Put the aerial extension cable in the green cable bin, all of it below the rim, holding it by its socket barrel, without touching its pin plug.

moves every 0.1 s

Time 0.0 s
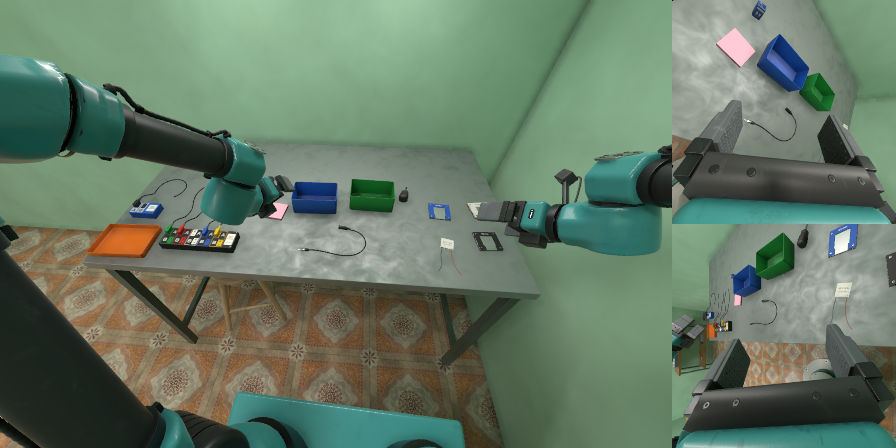C547 R592608351456561566584553506094 L463617381521562575583448521094

hold
L502500501500501500500
L504501502500503501500
L509503504499507502500
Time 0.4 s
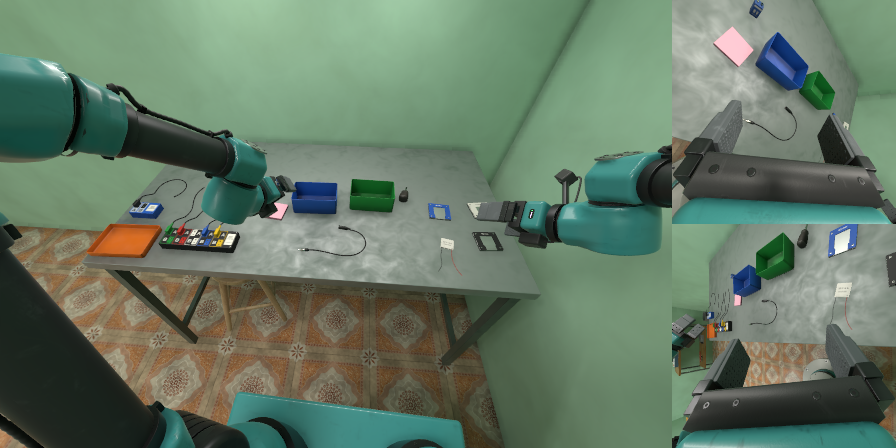C547 R592608351456561566584553506094 L465618381523563575584448518094

L514504506499511504496
L517505507499514505500
L519506508500516504496
L520507509500517504500
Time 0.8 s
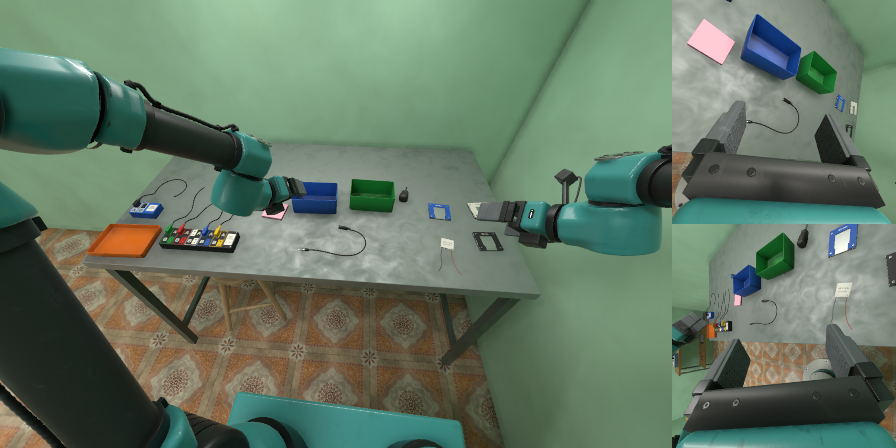C547 R592608351456561566584553506094 L472620385534565568589454500086

L520507509501518504495
L520506508502518504500
L520506508503517503495
L519507509503517502500
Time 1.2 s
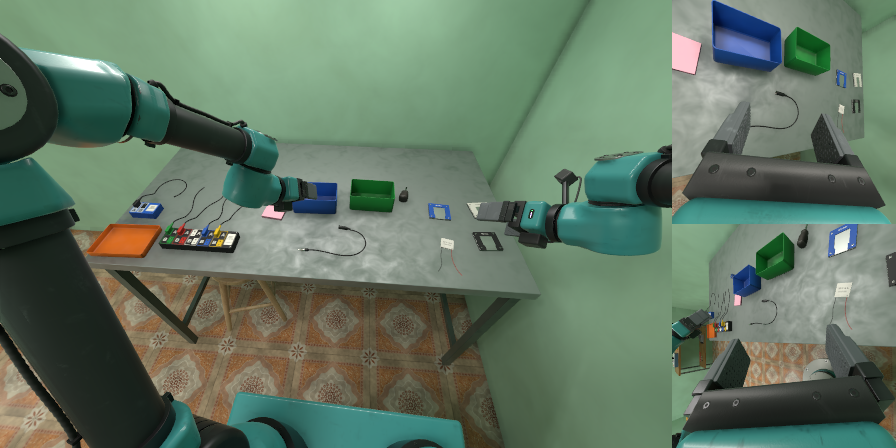C547 R592608351456561566584553506094 L481623388547566559588460475076

L519508510504517502495
L520508508504517502500
L519508508504517502496
L519509508505517502500
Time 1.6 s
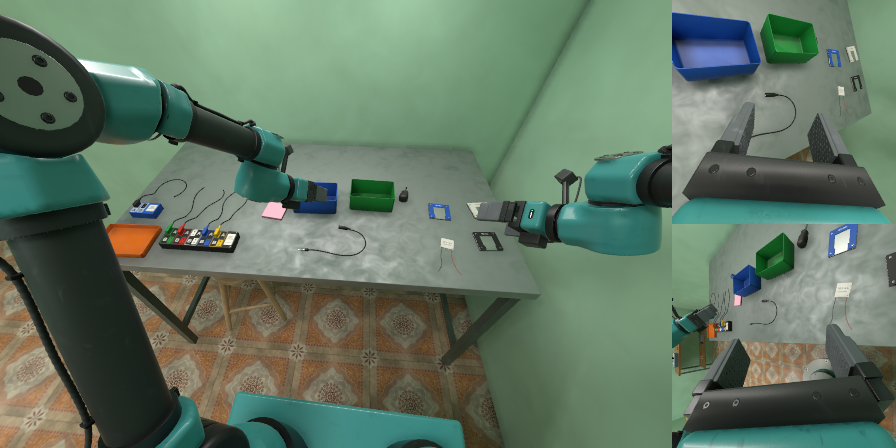C547 R592608351456561566584553506094 L490627392559564549580465451067

L519510508505517502495
L518510508505517502500
L518510507506517502500
L517511507506517501500
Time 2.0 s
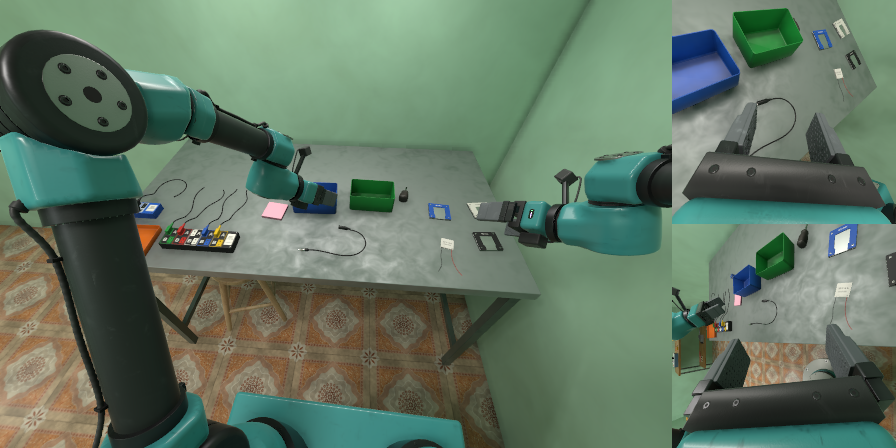C547 R592608351456561566584553506094 L497631395568563538565472430062

L517512508506517501500
L517513507506516501500
L518514507506516501497
L516514506506516501497
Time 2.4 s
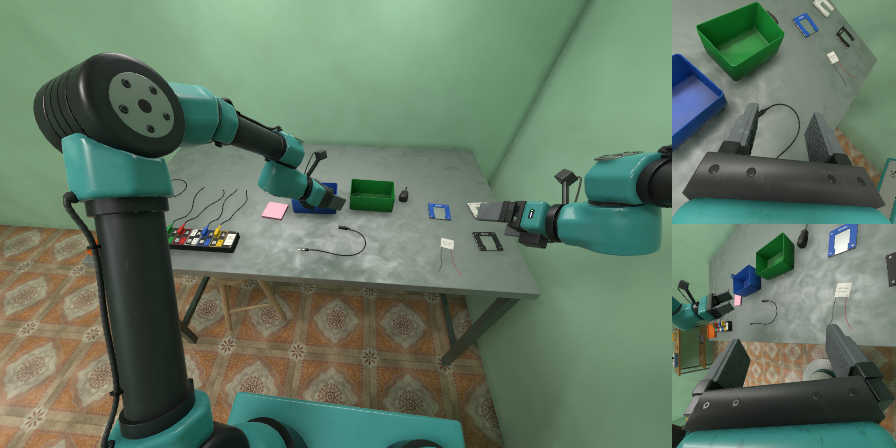C547 R592608351456561566584553506094 L505637398575561526546480413059

L515515506506516502500
L515516506506517502500
L516518506506517501500
L514519505506516501500
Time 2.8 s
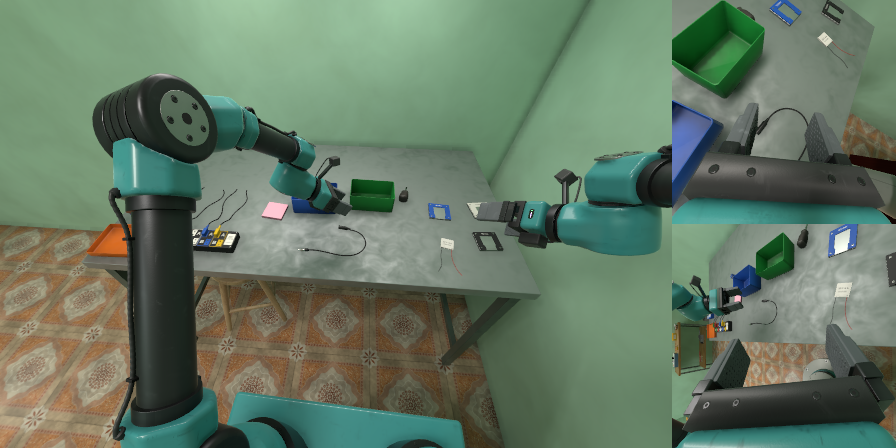C547 R592608351456561566584553506094 L511645401578561512523489403059

L514521505506516502500
L512521505506516502500
L511522504505516502500
L509521503504513502500
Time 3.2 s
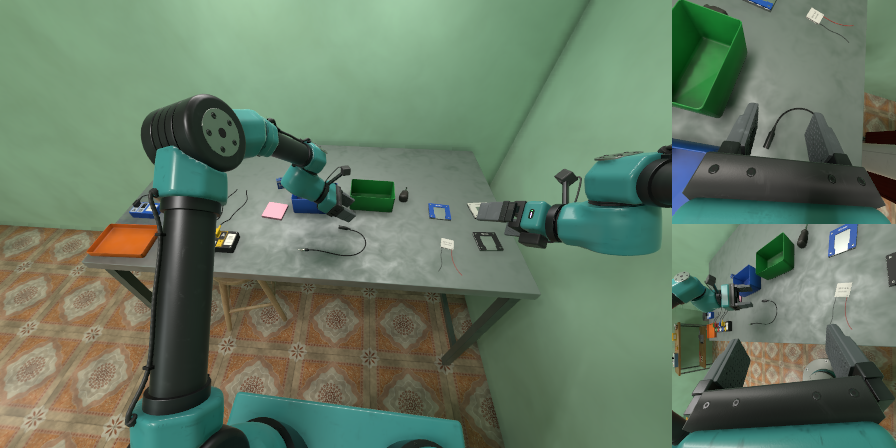C547 R592608351456561566584553506094 L516654402578563498499497400059

L507519502503511502500
L504514502502508501500
L503510502501505501500
L502506500
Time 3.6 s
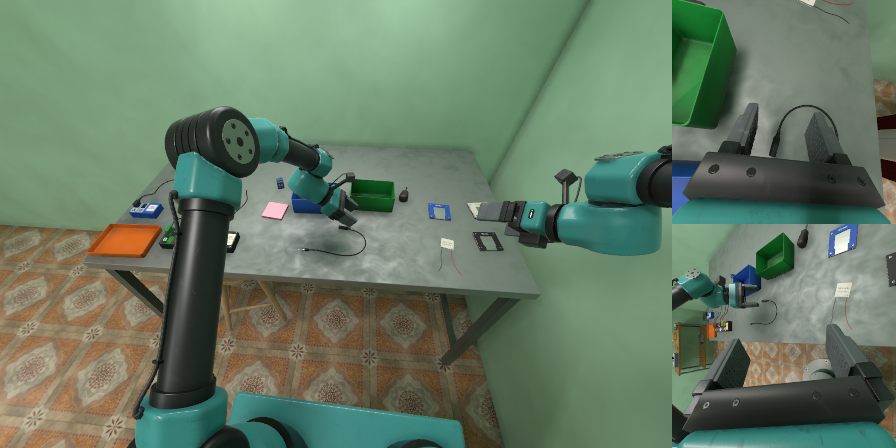C547 R592608351456561566584553506094 L518660403576564491489500401059

hold
hold
L499500501500500500477
L495504501
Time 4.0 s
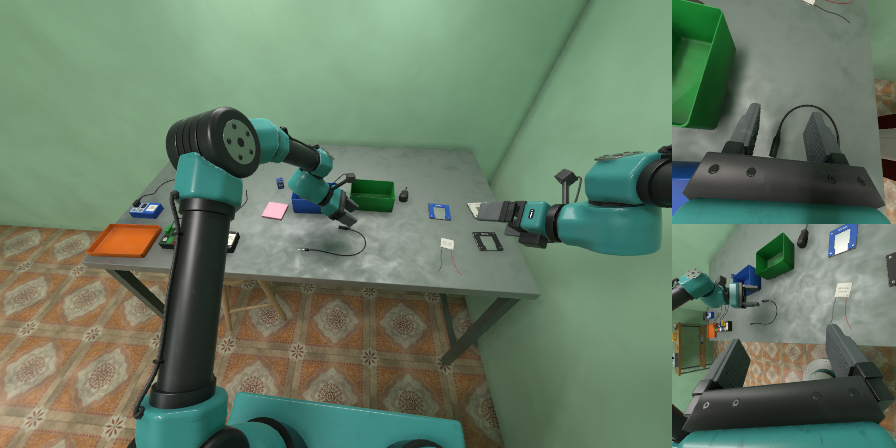C547 R592608351456561566584553506094 L518660403576565491489500401050

L491509502
L488517503
L488523503
L492522501
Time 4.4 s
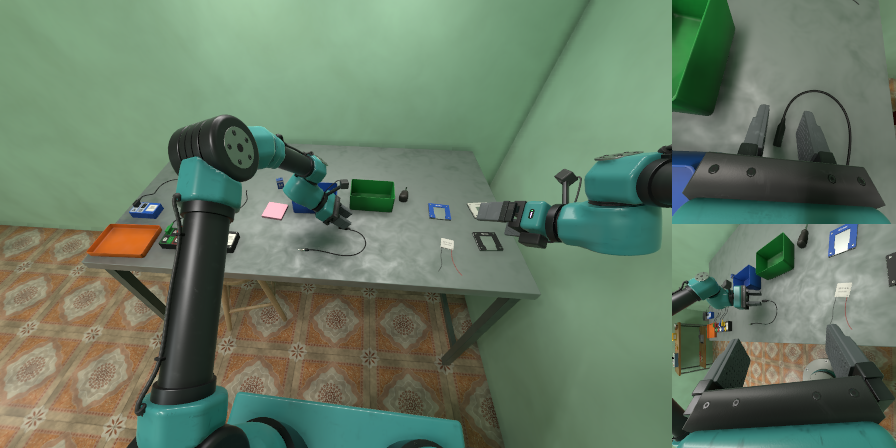C547 R592608351456561566584553506094 L513668404576564491489500401036

L497515500
L500507500
hold
L500500500
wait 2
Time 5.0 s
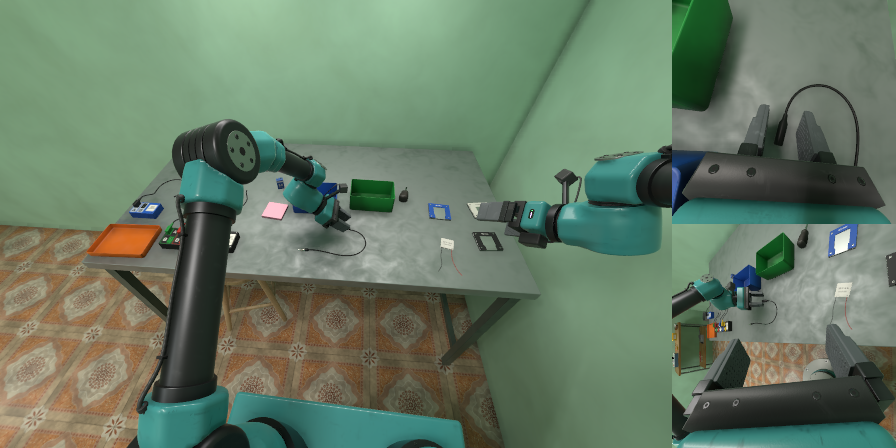C547 R592608351456561566584553506094 L513671404576564491489500401036

L500502500
L500504500
L500506500
L500506500
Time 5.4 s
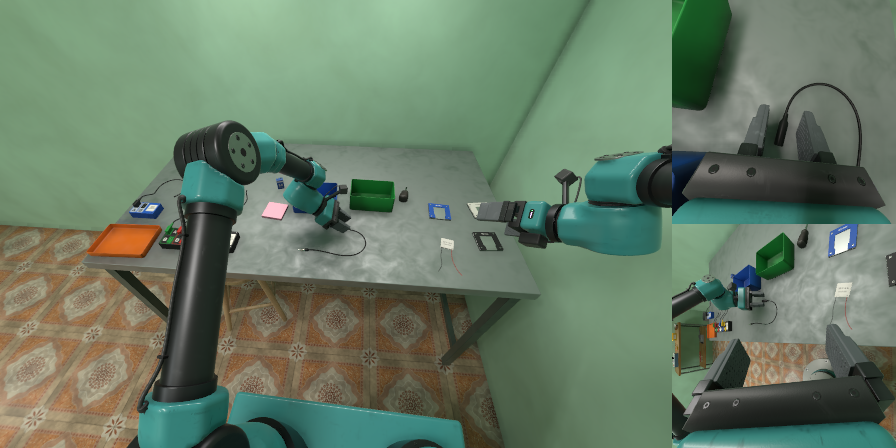C547 R592608351456561566584553506094 L513672404576564491489500401036

L500506500
L500506500
L500506500
L500500500
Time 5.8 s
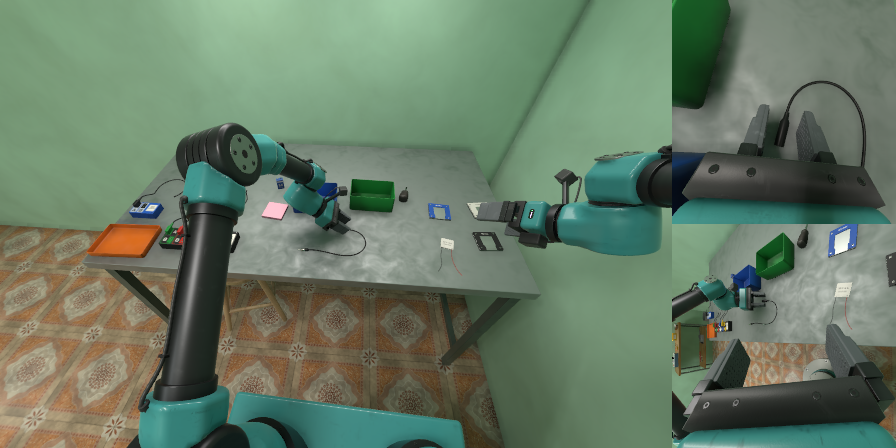C547 R592608351456561566584553506094 L513673404576564491489500401036

hold
hold
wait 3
L500500500500500500464
hold
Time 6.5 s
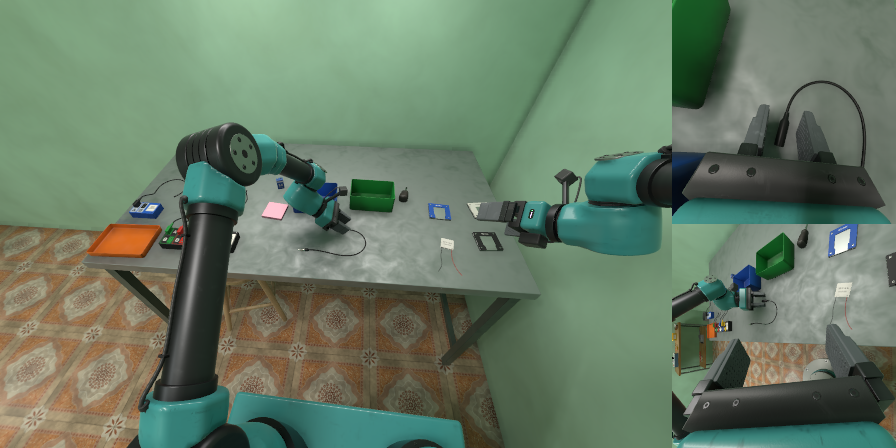C547 R592608351456561566584553506094 L513673404576564491489500401035

hold
hold
hold
hold
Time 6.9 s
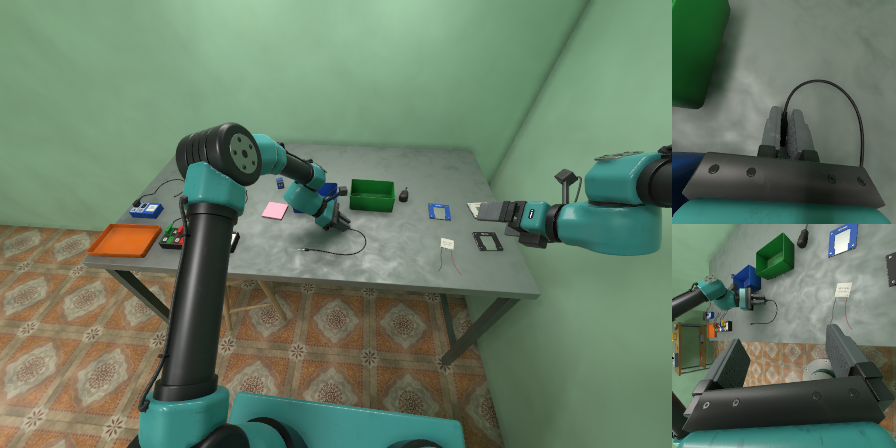C547 R592608351456561566584553506094 L513673404576564491489500401011

hold
hold
hold
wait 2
L500495501
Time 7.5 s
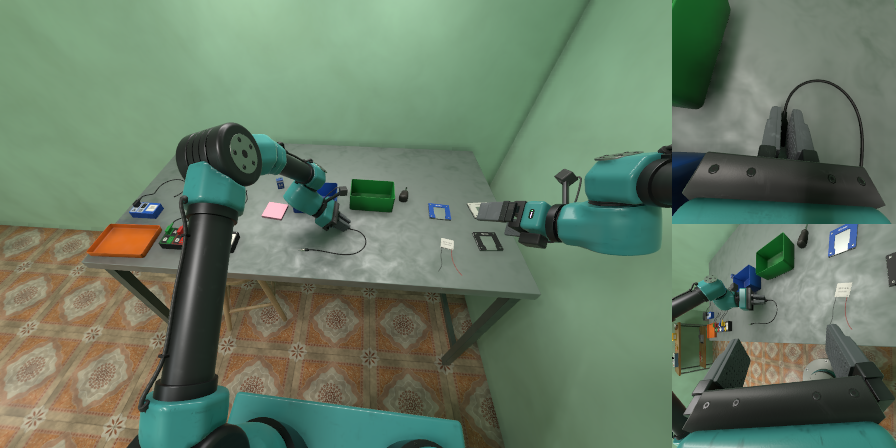C547 R592608351456561566584553506094 L513673404576564491489500401011

L500488502
L499475504501499500500
L499464507
L499455509501498499500
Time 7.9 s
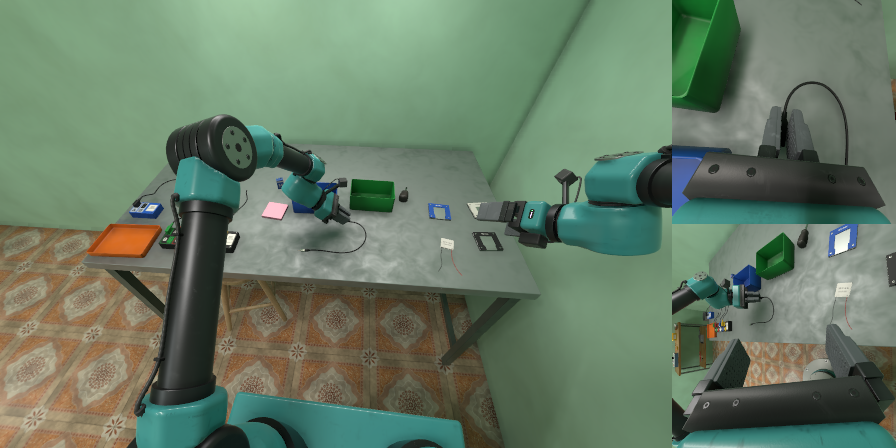C547 R592608351456561566584553506094 L513664406576565493490501401011

L500452511502497499500
L500449512502496499500
L500449513502496499500
L499450514503495499500
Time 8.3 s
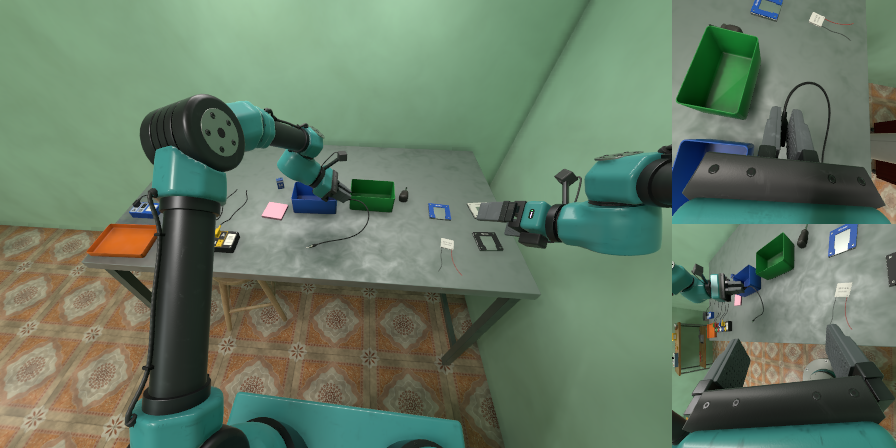C547 R592608351456561566584553506094 L513642411577564498495503400011

L499451515503493499500
L499452517503492499500
L499451518504492499500
L499452520504491499500
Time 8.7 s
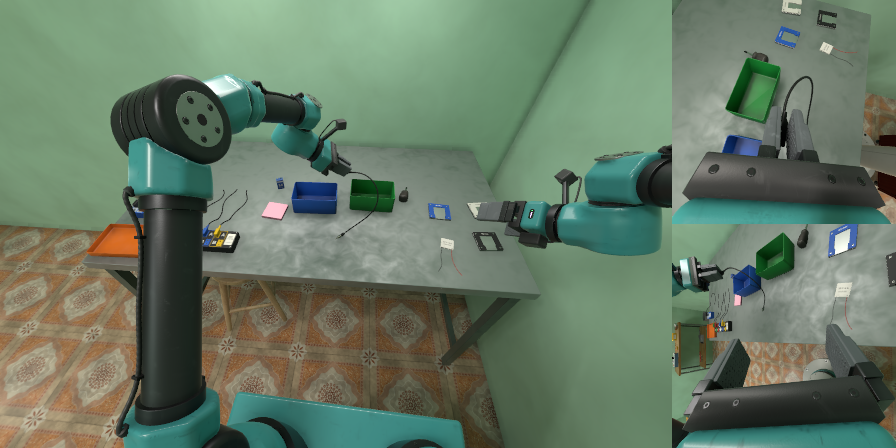C547 R592608351456561566584553506094 L512621418577563510506509401011

L498453521504490499500
L498453523505490499500
L498453525506490498500
L498457528505490498500
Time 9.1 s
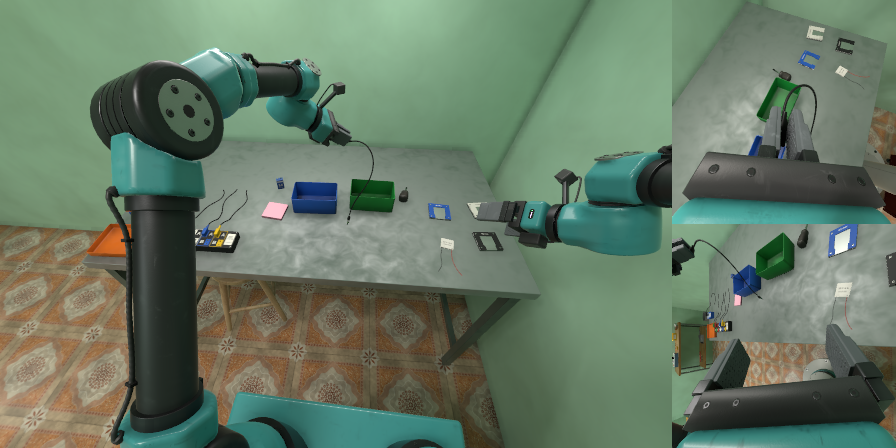C547 R592608351456561566584553506094 L511601428576560525521515403011

L498459531505490498500
L498464533505491499500
L497469535505491499500
L498480532504493499500
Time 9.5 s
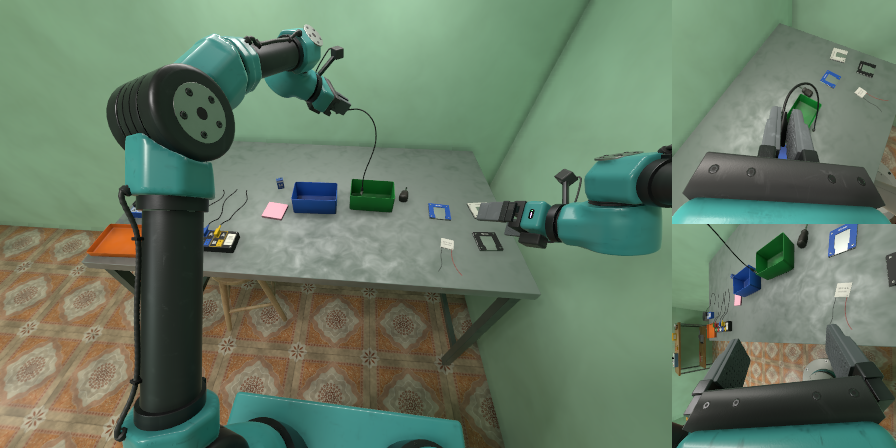C547 R592608351456561566584553506094 L510585443572557540534521408011

L498488528502495499500
L498496520501497500500
L499499512501498500500
L500499506
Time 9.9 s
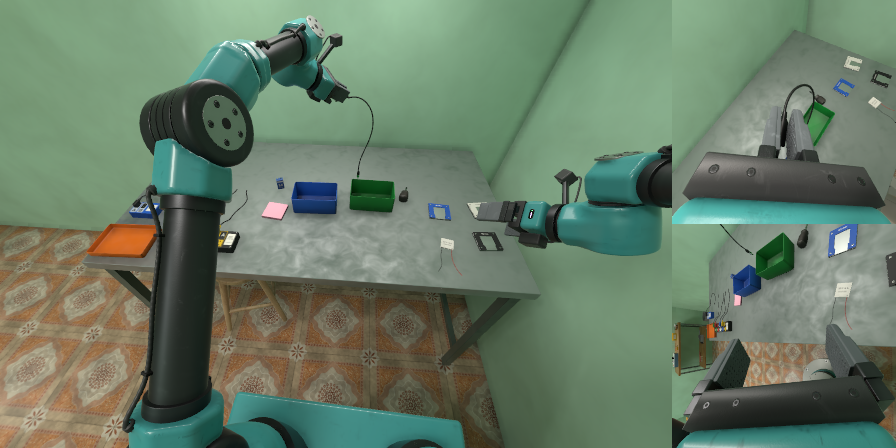C547 R592608351456561566584553506094 L510582452570555545539523411011

L500500502
hold
hold
hold
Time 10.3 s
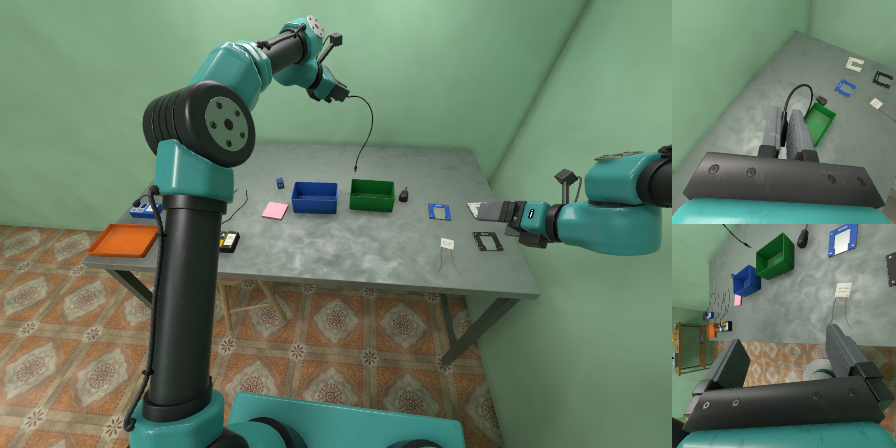C547 R592608351456561566584553506094 L510582452570555545539523411011

hold
hold
hold
hold
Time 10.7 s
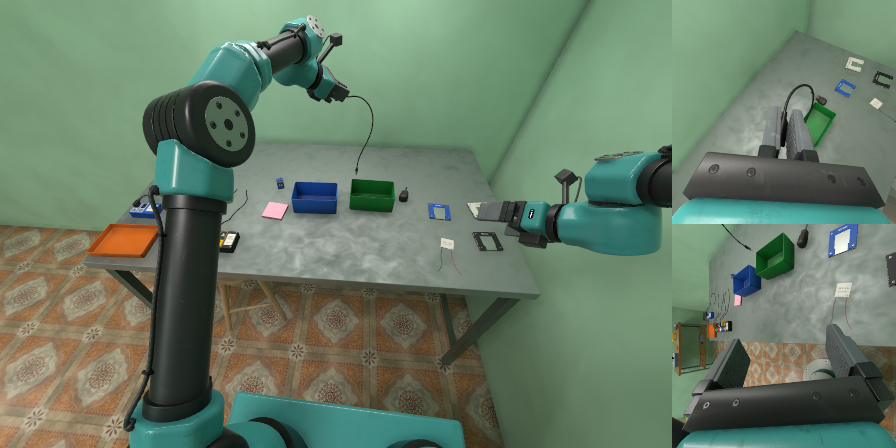C547 R592608351456561566584553506094 L510582452570555545539523411011

hold
hold
hold
hold
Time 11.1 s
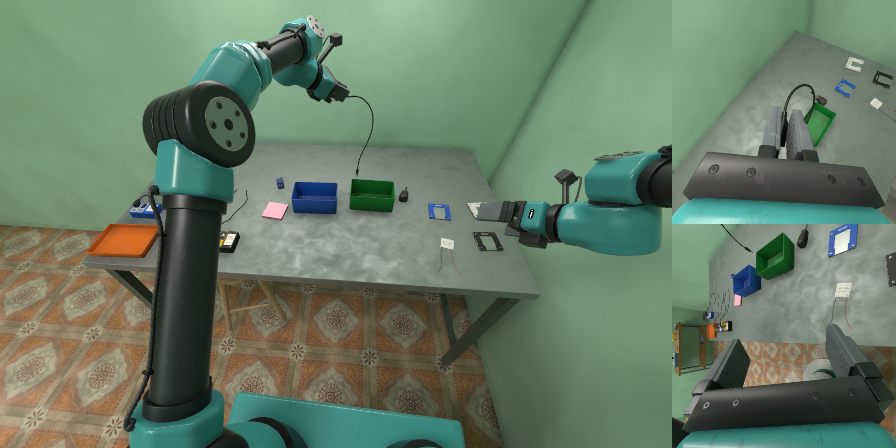C547 R592608351456561566584553506094 L510582452570555545539523411011

hold
hold
hold
hold
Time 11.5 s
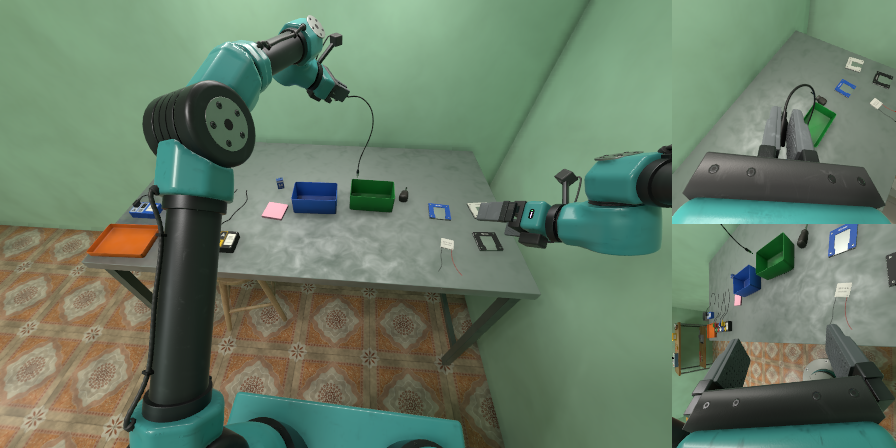C547 R592608351456561566584553506094 L510582452570555545539523411011

hold
hold
hold
hold
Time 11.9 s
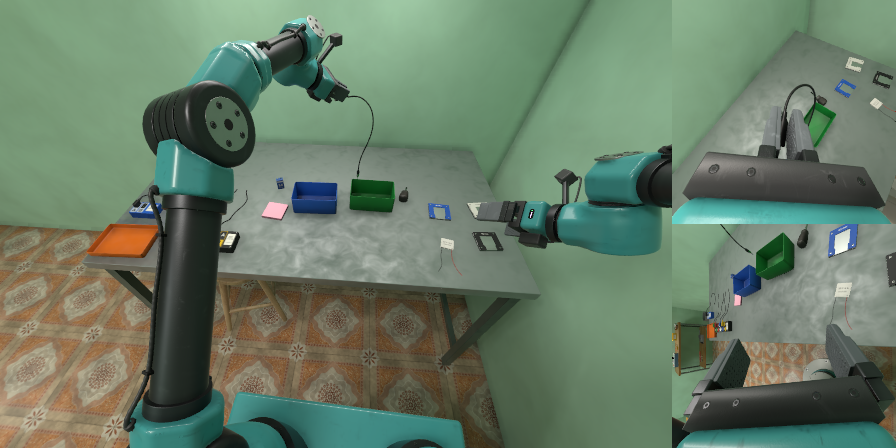C547 R592608351456561566584553506094 L510582452570555545539523411011

hold
hold
hold
hold
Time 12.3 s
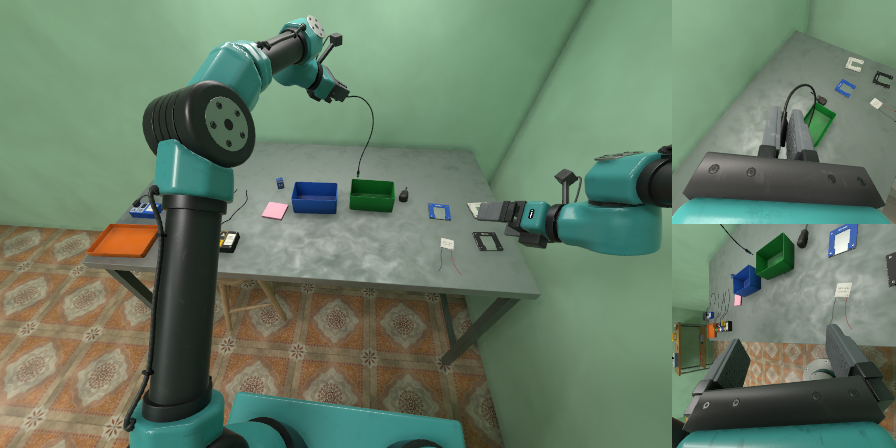C547 R592608351456561566584553506094 L510582452570555545539523411011

hold
hold
L502503503501501500500
L504508506502501500500
L507516511503503499500
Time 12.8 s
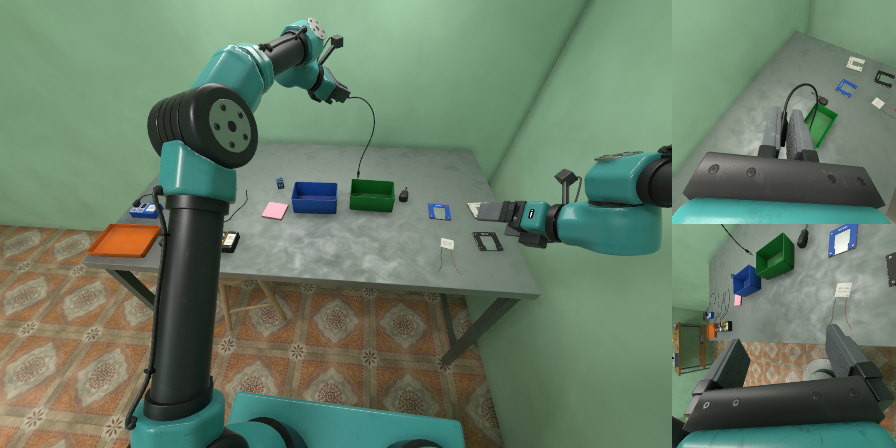C547 R592608351456561566584553506094 L511583453571555545538524411011

L509521513505504499500
L512528513506505499500
L512528510507505498500
L511531508506505498500
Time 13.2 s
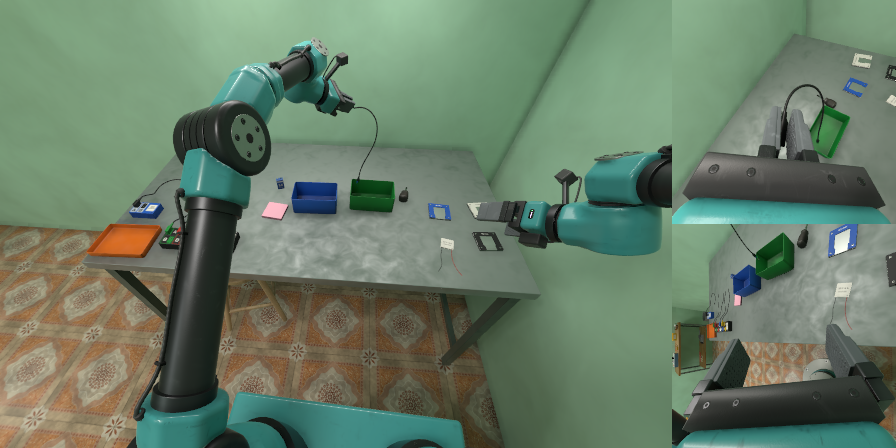C547 R592608351456561566584553506094 L515594458575550544532531411011

L510530503505505499500
L509529499504505500500
L509528496504504500500
L509529494504504500500
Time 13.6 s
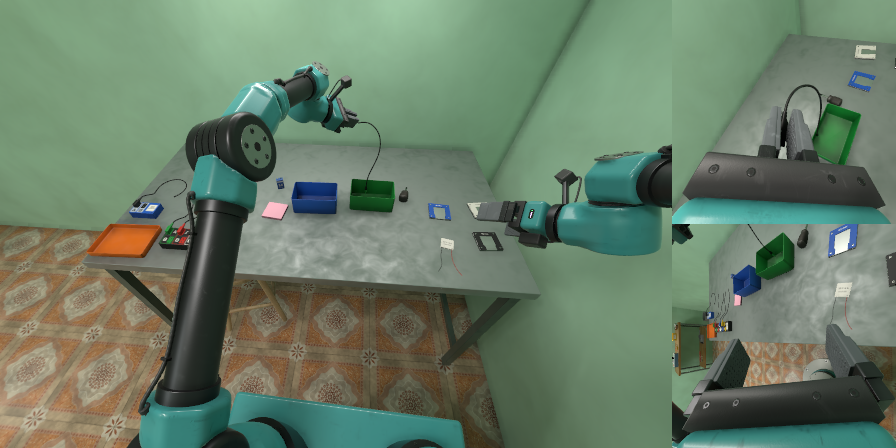C547 R592608351456561566584553506094 L519607458578546542526537411011

L508529492503504500500
L507528491502503501500
L507526490502503502500
L506526490501502502500
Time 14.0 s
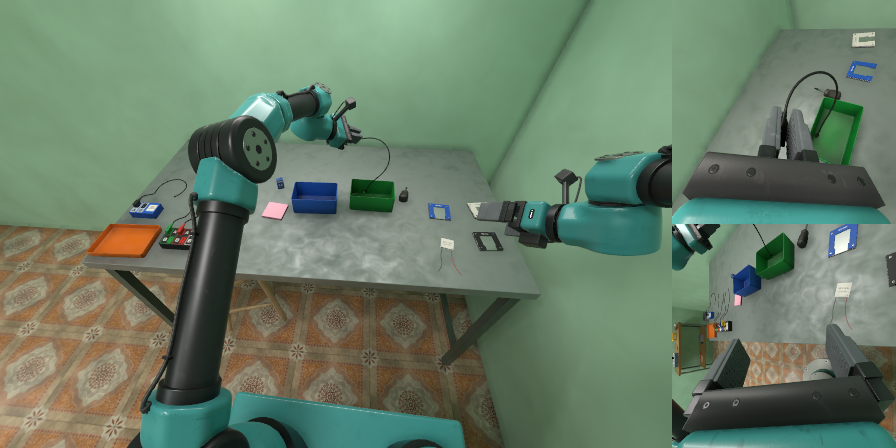C547 R592608351456561566584553506094 L523619455580545540521541411011

L505527490500502503500
L505527489500501503500
L505526489500501504500
L504525491499500505500
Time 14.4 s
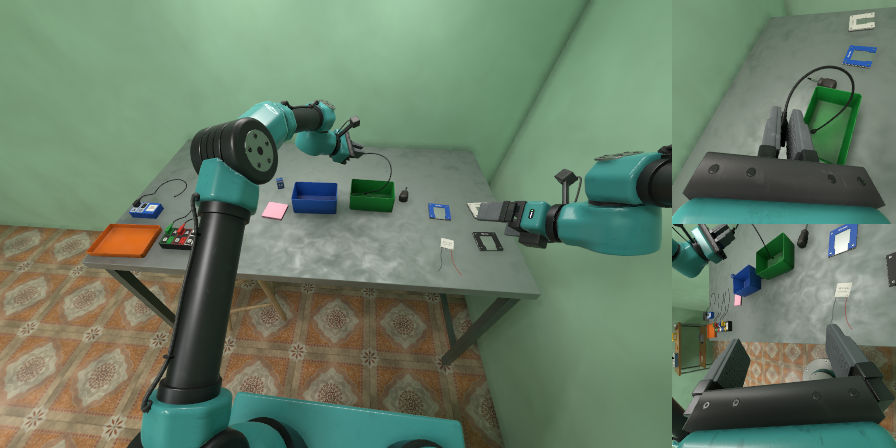C547 R592608351456561566584553506094 L525631450578549539518542411011

L504525492498499506500
L503526492498499506500
L503525493498498507500
L503524494497497508500
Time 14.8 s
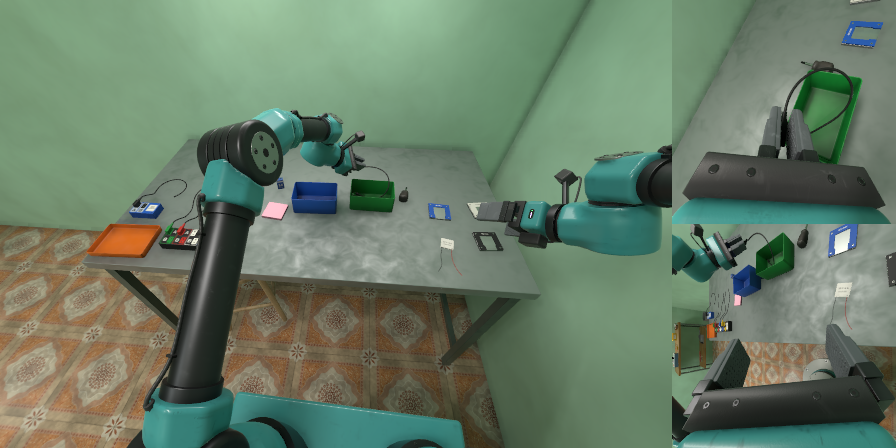C547 R592608351456561566584553506094 L526642447573557539515541410011

L503523495496497509500
L502524496496497510500
L502524496495496511500
L503523497495495512500
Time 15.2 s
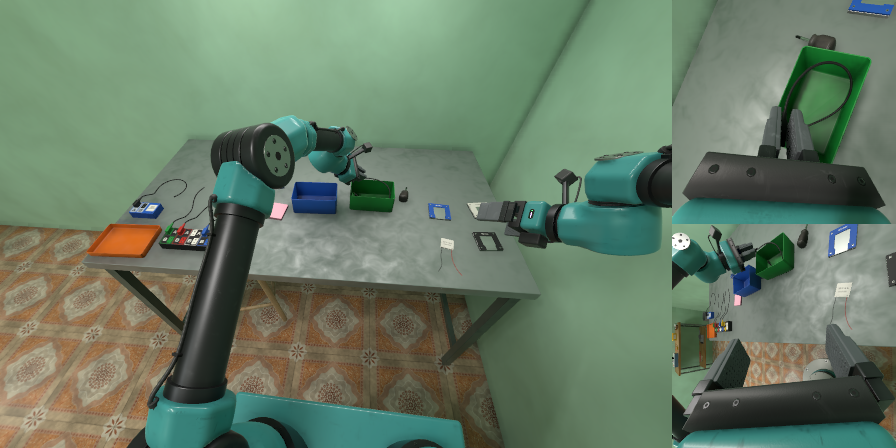C547 R592608351456561566584553506094 L527652445562569538514538408011

L503522498495494513500
L503521498494494514500
L504519497494495514500
L504516498495495513500
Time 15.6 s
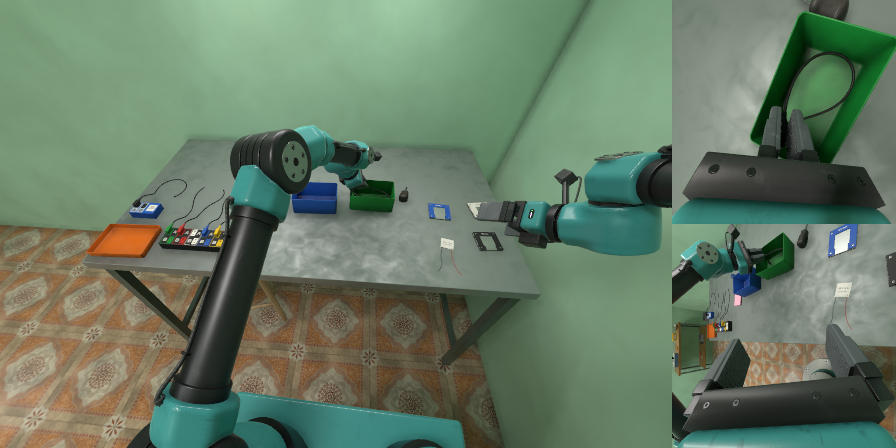C547 R592608351456561566584553506094 L529661444544582535514532406011

L504514498496495512500
L503512498496496510500
L502509498496497508500
L501505499497498505500
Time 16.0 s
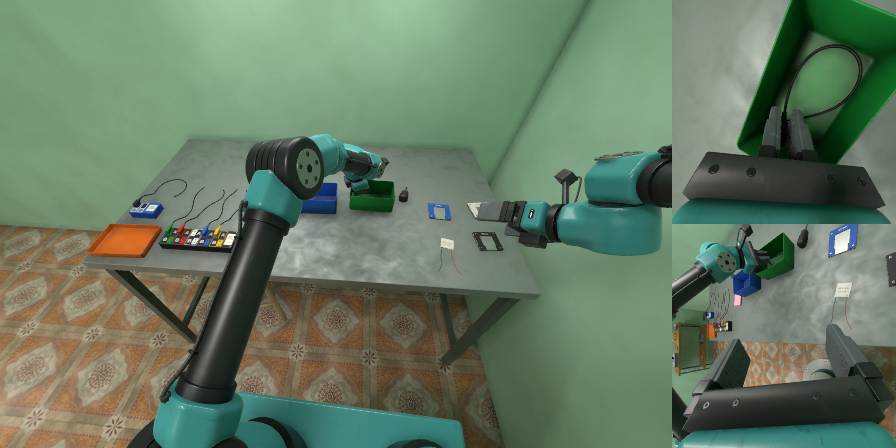C547 R592608351456561566584553506094 L530666443529590532515529405011

L501503499499499503500
hold
hold
hold
hold
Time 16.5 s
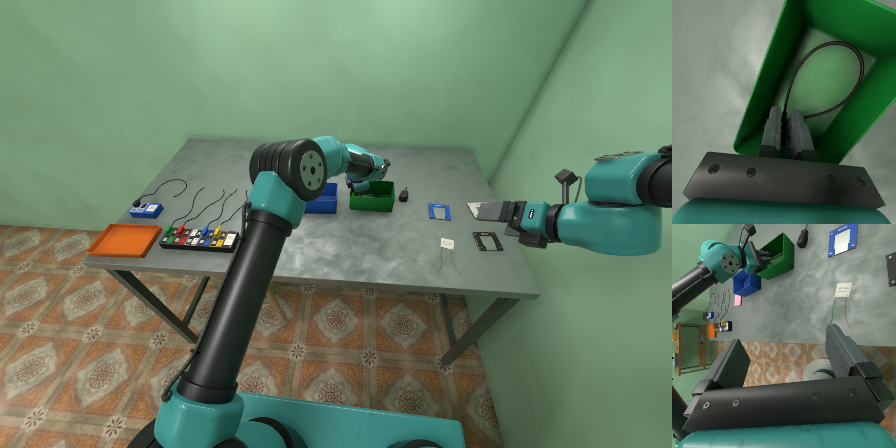C547 R592608351456561566584553506094 L530667443526591532515528405011

hold
L500500500500500500510
L500500500500500500509
hold
